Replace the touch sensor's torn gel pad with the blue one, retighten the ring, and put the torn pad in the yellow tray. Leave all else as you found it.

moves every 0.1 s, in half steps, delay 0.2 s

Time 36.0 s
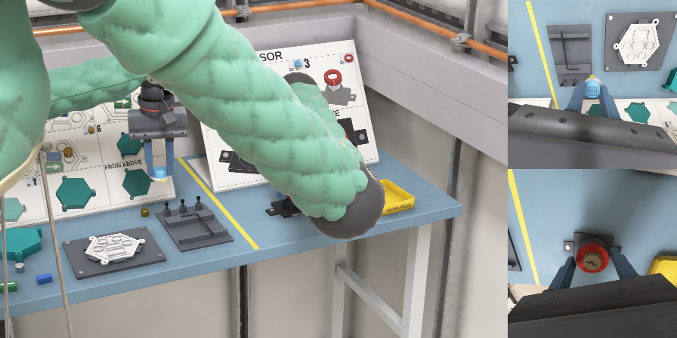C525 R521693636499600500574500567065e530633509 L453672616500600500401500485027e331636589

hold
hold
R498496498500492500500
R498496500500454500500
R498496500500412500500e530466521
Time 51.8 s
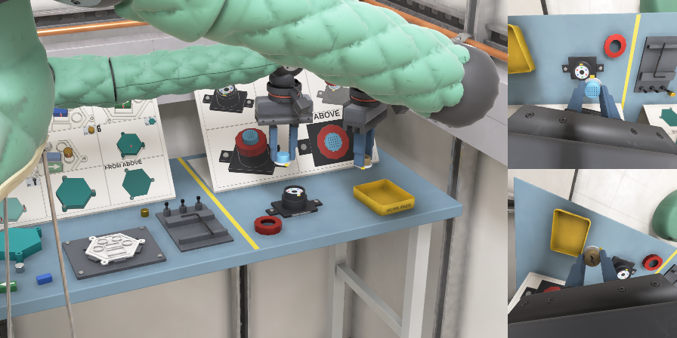C525 R558675634500600500443500418027e565590509 L516673634499600499401499485027e396615591

R528490497500514500500
R508494499
L498496498
R498496498500500498500
R498496498
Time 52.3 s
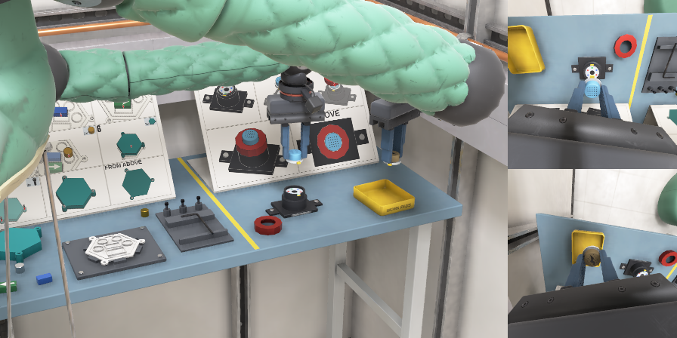C525 R571673633499600500429500429027e566589508 L521673636500600500401500485027e401612590

hold
L496500498498498500500
L496522496490498499500
L497544494482500496500
L497552492480500496500
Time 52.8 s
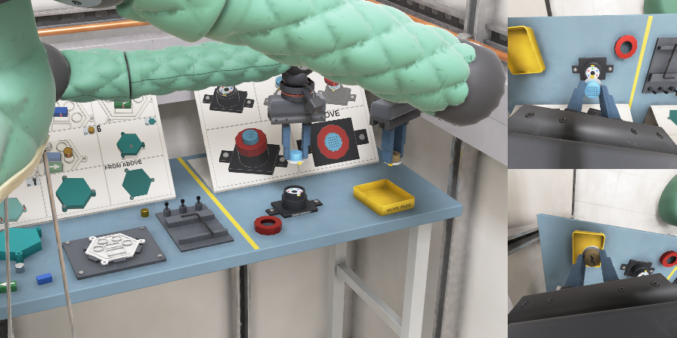C525 R571673633500600500429500429027e566589508 L521673636500600500401500485027e401612590

L497548494482498496500
L499536494486498497500
L496524496490500497500
L494514495
L494508497
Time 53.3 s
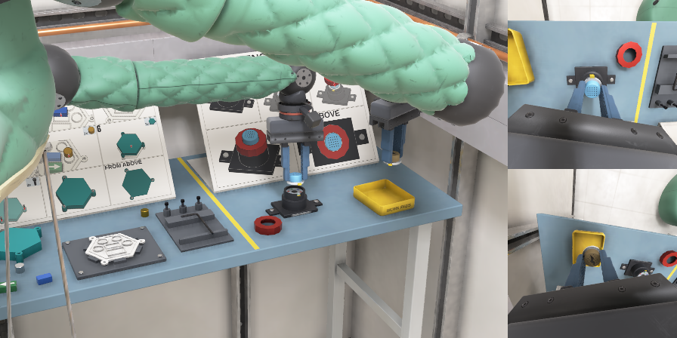C525 R571673633500600500429500429027e566589508 L521686635502599484401499484027e407612586

L496504504
L495498506
L495496506
L495496506
L496498502504496500500
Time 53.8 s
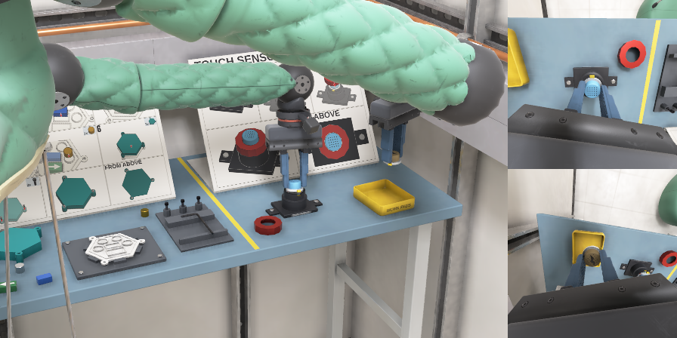C525 R571673633500600500429500429027e566589508 L521689635503598481401500484027e408611585

L496500502512492503500
L496502500520504502500e518486500
L496504498522514502500
L496502498520504502500
L496500498514488501500
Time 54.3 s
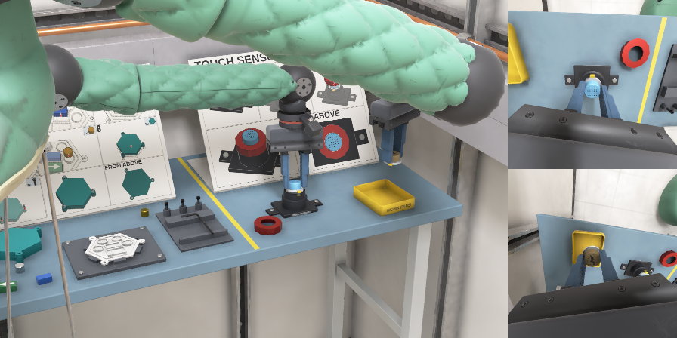C525 R571672633500600500429500429027e566589508 L521690636501599489401500483027e407612585

L496500498508492501500
L496500498502502500500
hold
hold
L496498498500500502517
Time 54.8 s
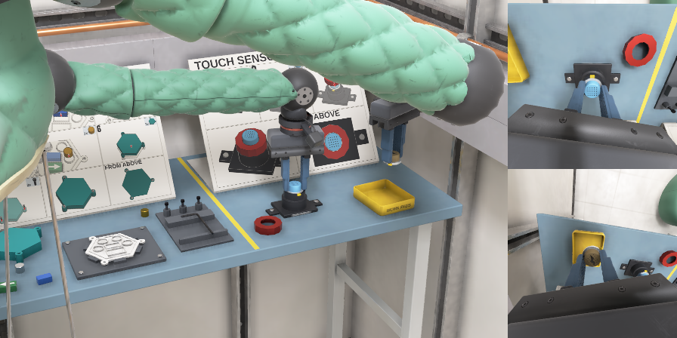C525 R571673633500600500429500429027e566589508 L521691636500600500401500483027e405614586

hold
hold
hold
L496490496
L496472496500498498500
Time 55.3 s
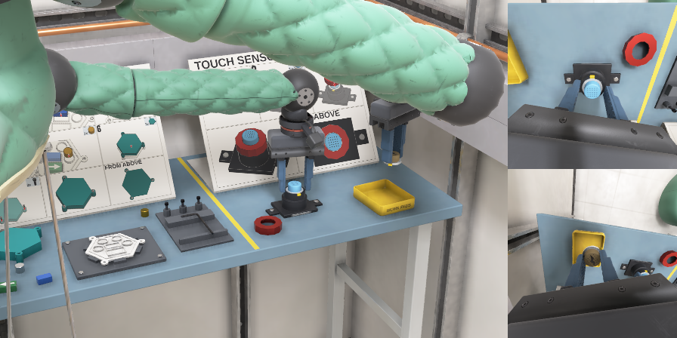C525 R571673633500600500429500429027e566589508 L521691636499600500401499483044e405614585

L494456495500490498528
L488454483500466500500
L477462466500440500500
L467480451500428500500e480536480
L461494444500428500500
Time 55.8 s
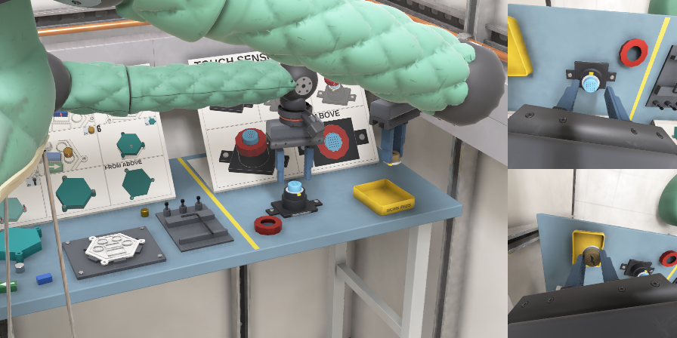C525 R571673633500600500429500429027e566589508 L520684634500600500404500472058e401616586

L460502440500426500500
L462502440500428500500
L463502444498434502500
L468502455498444502500e491532465
Re490502523 L482500474500468500500e502512484
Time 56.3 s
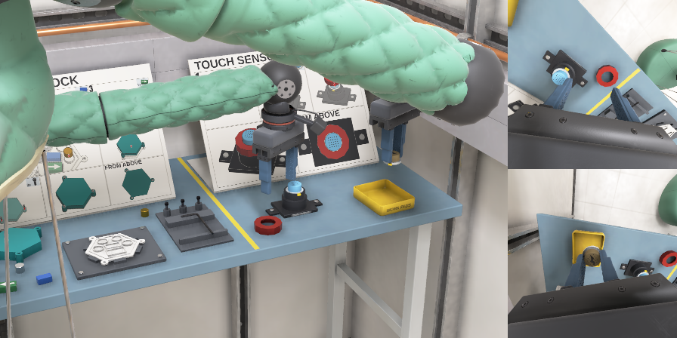C525 R571672633500600500429500429027e566589508 L511682620500600501442501418072e390631578

L491500491
hold
L498498498500500500500
hold
L496498498
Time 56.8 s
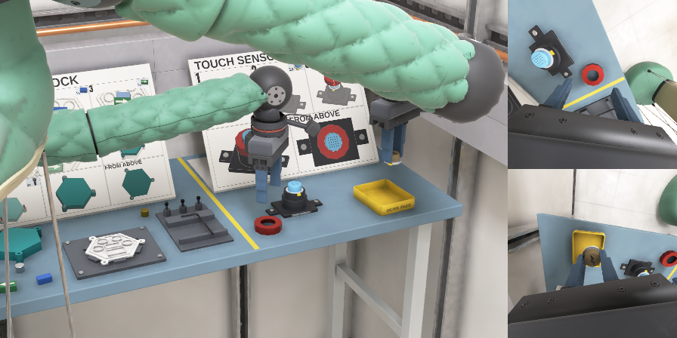C525 R571673633500600500429500429027e566588509 L507683614500600500466500406072e386637572

L496516498
L496538498500498500500
L496556498
L496562498
L496552500
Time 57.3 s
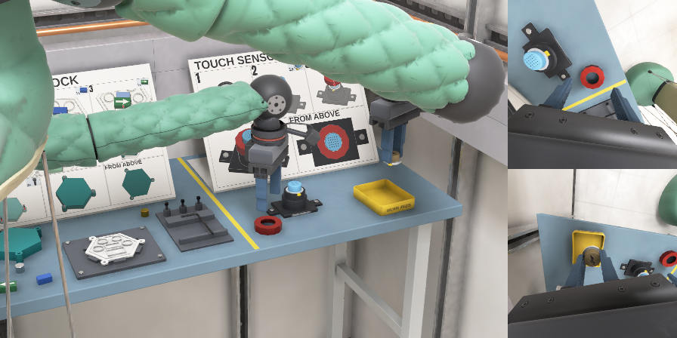C525 R571673633500600500429500429027e566588509 L507689614500600500467500406072e387638571

L496540500e518492500
L496526498e518490504
L494516497
L496506498
hold
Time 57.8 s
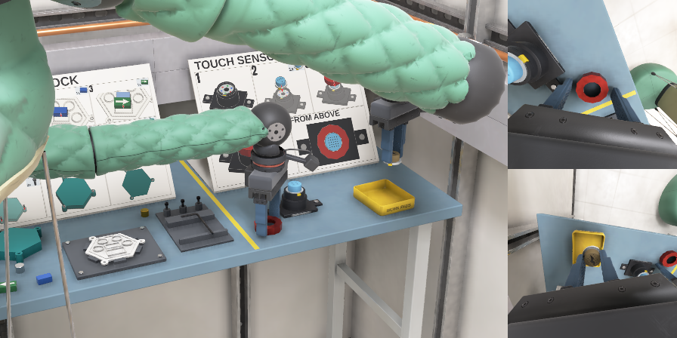C525 R571673633500600500429500429027e566588509 L506701613500600500467500406072e387639569

hold
L498496500500498500473
hold
L498496500500500500500
hold
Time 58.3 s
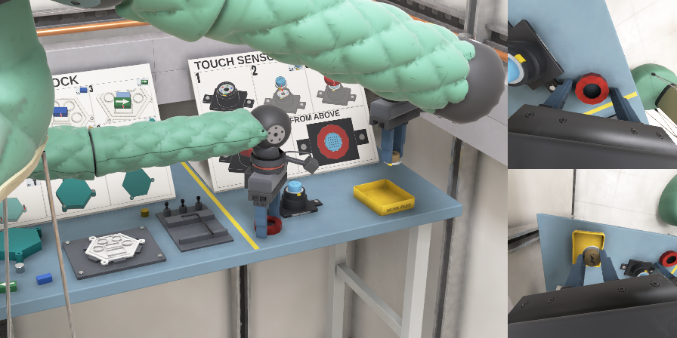C525 R571673633500600500429500429027e566588509 L506702614500600500467500405072e387639568

hold
L496496498
hold
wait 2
L498488498
L498478498
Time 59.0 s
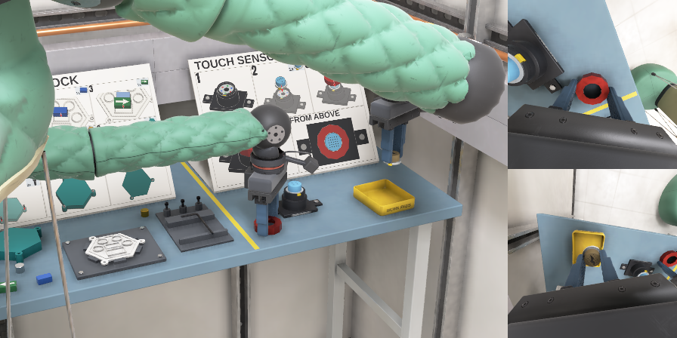C525 R571673633500600500429500429027e566588509 L506702614500600500467500406054e387639568

L498464500
L498452500500496500500
L500434502500486500500
L503420508500474500500e525478510
L519434530500470500500e548462519
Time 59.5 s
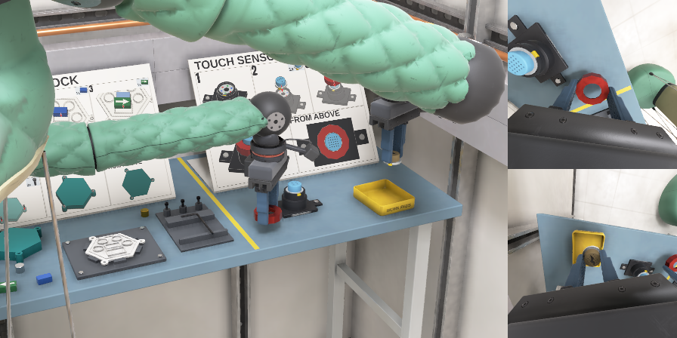C525 R571673633500600500429500429027e566588509 L506694614500600500470500405054e387639569

L537456558500468500500e572444523
L547482573500466500500e588432522
L549494577502466500500e592424523
L542498564502472500500e584424520
L530498547502480498500
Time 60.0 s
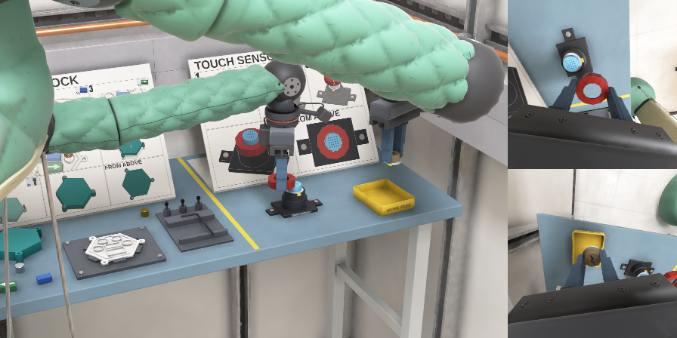C525 R571673633500600500429500429027e566588509 L515683627499600499498499400054e397631573

L512496525502490498500
hold
L496494498
hold
L500498498
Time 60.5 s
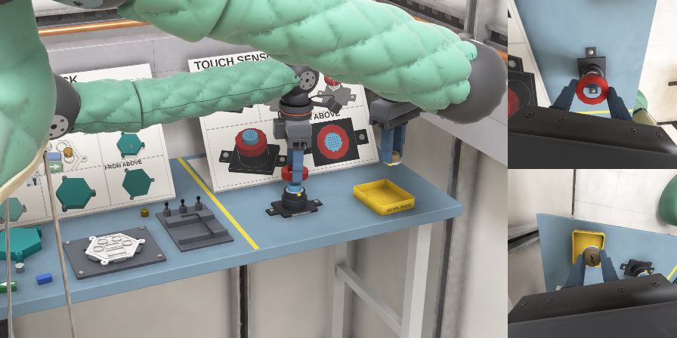C525 R571672633500600500429500429027e566588508 L521683636500600500511500401054e408621576

L500506500
L498512500
L496518498
L496522498
L496522498e528472505
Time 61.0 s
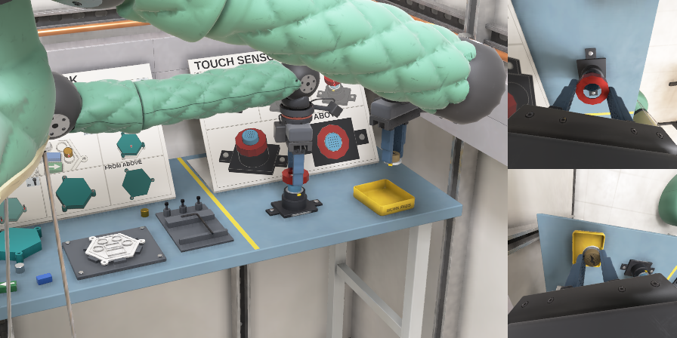C525 R571673633500600500429500429027e566588508 L521685636499600500511500401054e408621575

L496518498e525468510
L496514500e525468510
L496510500e527468509
L496508498e528470505
L498504500
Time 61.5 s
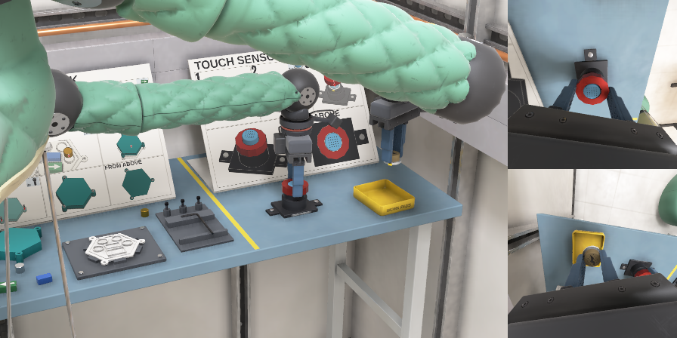C525 R571673633500600500429500429027e566588508 L521691636499600500511500401054e409620576

hold
L498496498
hold
hold
L498496498500544498500
L498498498500588498500
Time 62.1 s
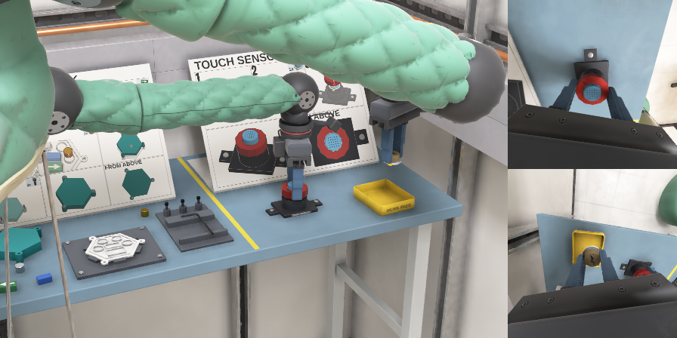C525 R571673633500600500429500429027e566588508 L521693636499600500511500401054e409619576

L498498498500604498500
L498498498500608498500e520464522
L498498498500608500500
L498498498500608500500
L498498498500608500500
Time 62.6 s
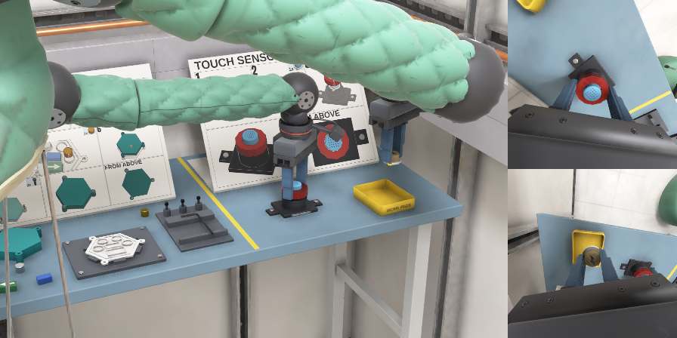C525 R571672633500600500430500429027e566588509 L521693636500600500444500417054e407617580

L498498498498606500500
L498498498498608500500e527464511
L498498498500606500500
L498498498500606500500
L498498498500608500500
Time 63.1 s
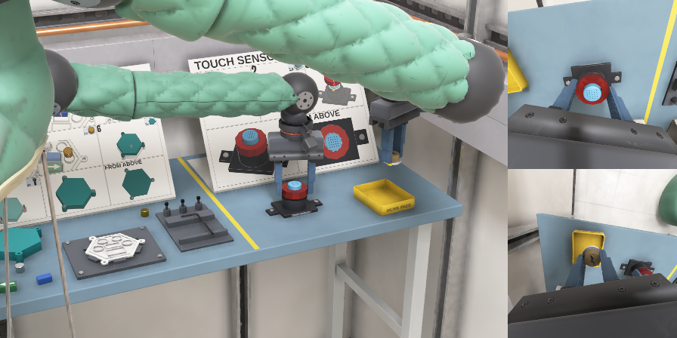C525 R571673633500600500429500429027e566588508 L521693636500600500400500503054e406613585

L498498498500606500500
L498498498500606500500e532466503
L498498498500606500500
L498498498500608500500
L498498498500606500500
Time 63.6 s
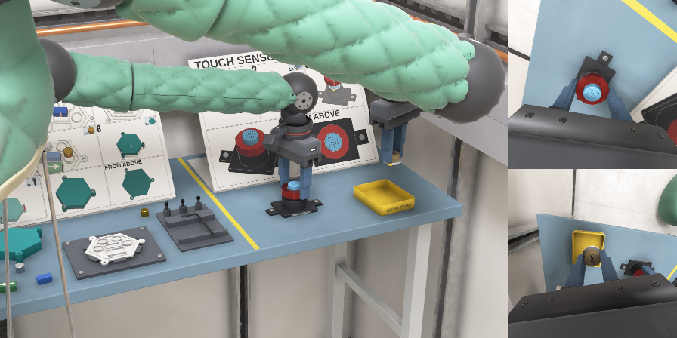C525 R571673633500600500429500429027e566588508 L521693636500600500447500585054e404610590

L498498498500608500500
L498498498500606500500e536470497
L498498498500606500500
L498498498500606500500
L498498498500606500500
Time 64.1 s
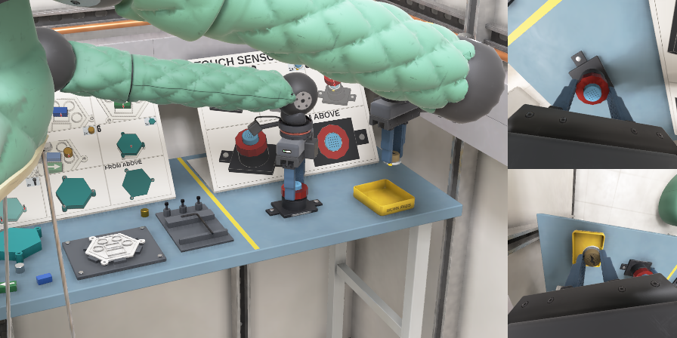C525 R571673633500600500429500429027e566588508 L521693636500600500543500590054e404605593

L498498498500606500500
L498498498500608500500
L498498498500608500500e537478489
L498498498500606500500
L498498498500608500500
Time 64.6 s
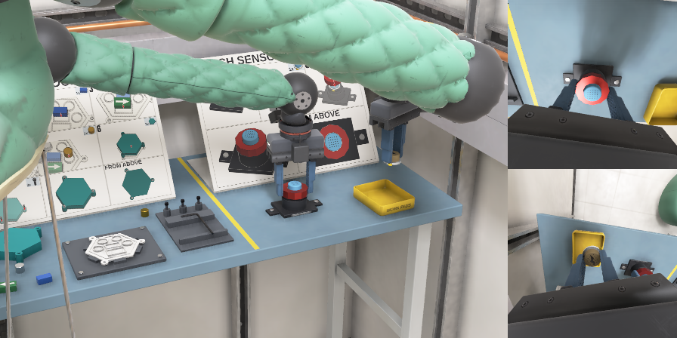C525 R571673633500600500429500429027e566588508 L521693636500600500599500513054e404602595

L498498498500608500500
L498498498500606500500
L498498498500598500500e536484483
L498498498500562500500
hold
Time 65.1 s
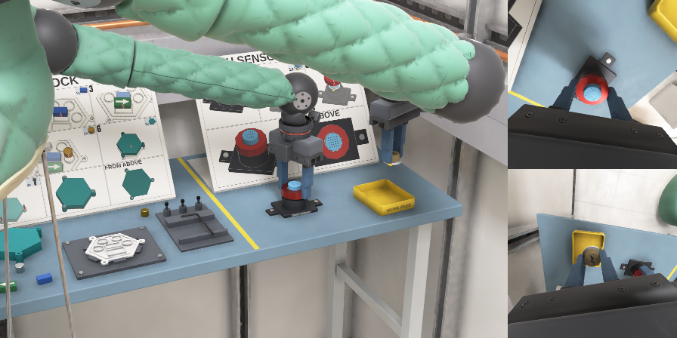C525 R571673633500600500429500429027e566588508 L521693636500600500564500424054e405599597

L498498498500504500500
hold
L498498498500500500510
hold
hold
hold
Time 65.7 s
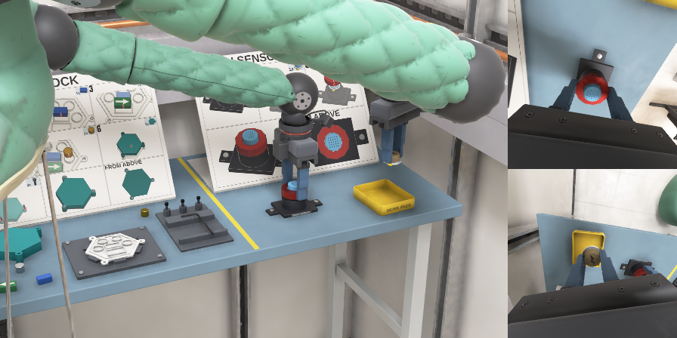C525 R571673633500600500429500429027e566588508 L521693636500600500541500409054e405598598

L496494498500492500500
L496494498502454500500
L496494498502414500500
L496494496500396500500
L496496496500392500500e533504471
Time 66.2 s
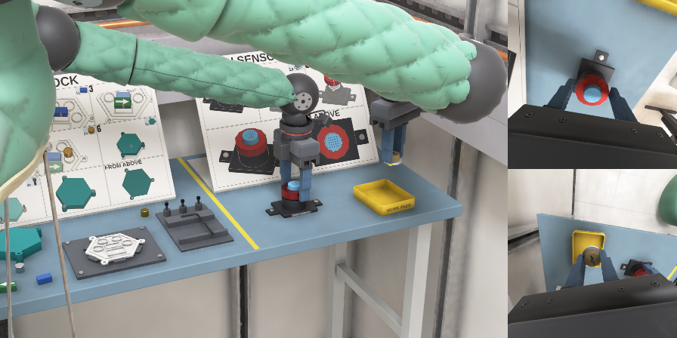C525 R571673633500600500429500429027e566588508 L521693636499600500554500416064e405598598

L496498498500388500500
L498496500502392500500
L496496498502392500500
L496496496500392500500e531500473
L494496497500392500500
